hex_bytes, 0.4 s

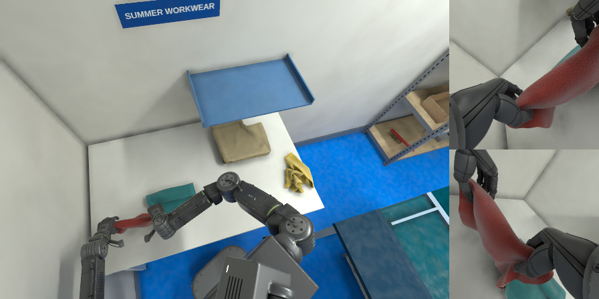R -257 1100 226, -10 100 2, -57 -7 82, 7, tips 12 25 105, 18 46 106, 4 44 107, -11 40 103, -24 40 92. L -418 1098 178, 3 100 8, 24 7 -97, 17, tips 15 -32 103, 17 -75 107, 4 -50 107, -11 -59 102, -23 -61 92. Base. Camera 1214, 5 88 47, 100 -6 0

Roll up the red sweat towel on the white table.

7E683587E7C97F4802FFF8008008008008008008008008008008008008008008007E371782D820810805F84800800800800800800800800800800800800800800800800800800
